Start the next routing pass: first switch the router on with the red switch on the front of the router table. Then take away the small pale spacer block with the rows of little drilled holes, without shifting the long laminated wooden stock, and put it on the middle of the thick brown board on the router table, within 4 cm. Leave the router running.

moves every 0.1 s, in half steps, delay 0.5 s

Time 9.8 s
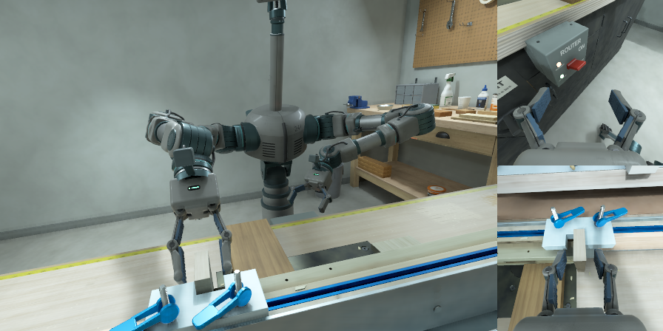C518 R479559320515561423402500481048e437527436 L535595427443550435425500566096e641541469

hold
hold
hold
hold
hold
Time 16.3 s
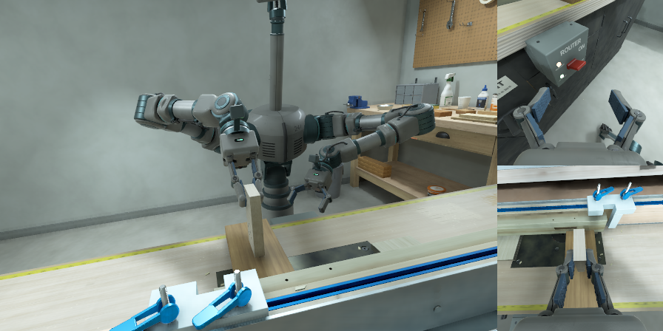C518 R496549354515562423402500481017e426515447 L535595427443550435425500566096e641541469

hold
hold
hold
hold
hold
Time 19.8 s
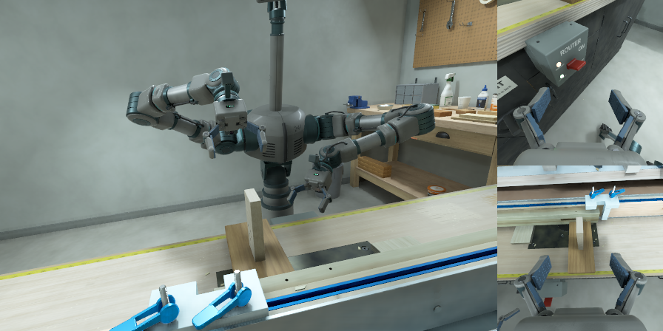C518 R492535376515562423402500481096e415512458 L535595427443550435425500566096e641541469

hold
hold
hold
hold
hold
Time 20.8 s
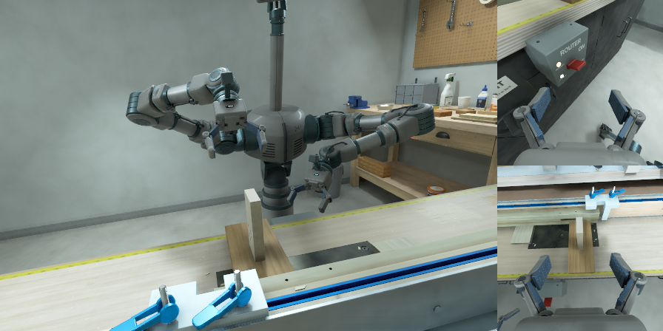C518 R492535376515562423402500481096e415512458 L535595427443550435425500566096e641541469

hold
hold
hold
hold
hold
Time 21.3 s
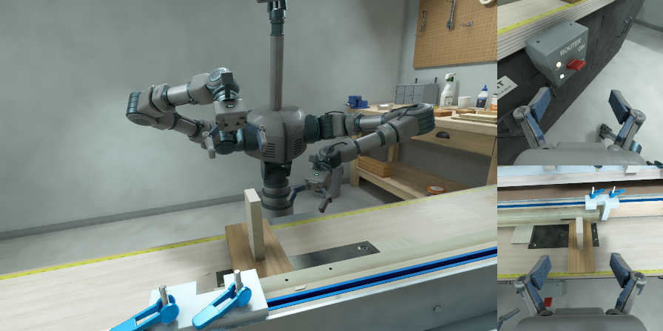C518 R492535376515562423402500481096e415512458 L535595427443550435425500566096e641541469

hold
hold
hold
hold
hold
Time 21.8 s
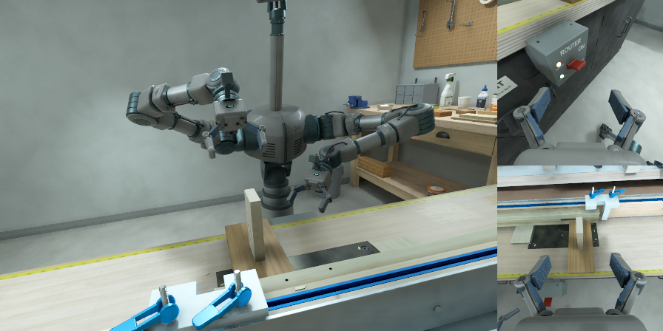C518 R492535376515562423402500481096e415512458 L535595427443550435425500566096e641541469

hold
hold
hold
hold
hold
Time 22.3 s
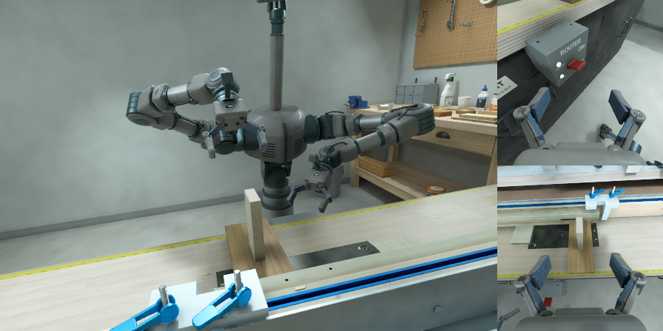C518 R492535376515562423402500481096e415512458 L535595427443550435425500566096e641541469

hold
hold
hold
hold
hold
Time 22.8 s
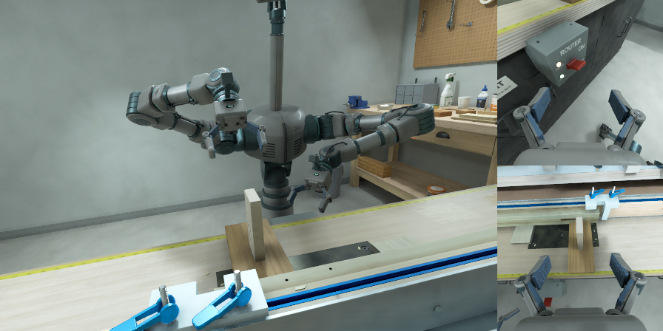C518 R492535376515562423402500481096e415512458 L535595427443550435425500566096e641541469

hold
hold
hold
hold
hold
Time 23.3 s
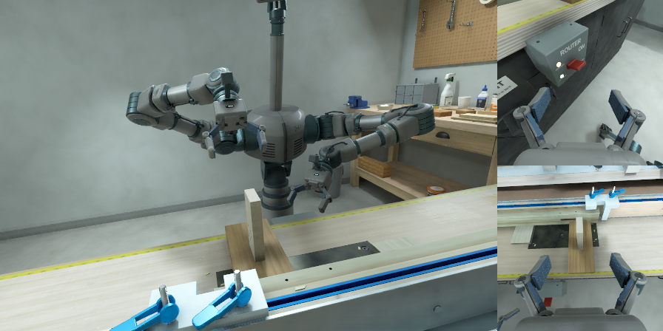C518 R492535376515562423402500481096e415512458 L535595427443550435425500566096e641541469

done
